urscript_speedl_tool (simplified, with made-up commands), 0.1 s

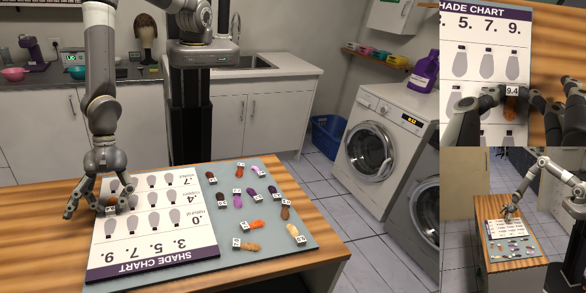R -297 564 561, 5 92 -40, -96 -6 -26, 25, tips 0 -26 176, 30 102 173, 0 22 178, -30 102 173. Base. Camera 617, 2 53 85, 100 -4 0

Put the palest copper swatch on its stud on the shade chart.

speedl(in_tool([0.000, 0.000, 0.000, 0.00, 0.00, 0.00]), a=5)
rq_move(202)
set_thumb([0.000, 0.000, 0.000])
set_index([0.000, 0.000, 0.000])
set_middle([0.000, 0.016, -0.001])
set_ring([0.000, 0.000, 0.000])
set_base([0.000, 0.000, 0.00])
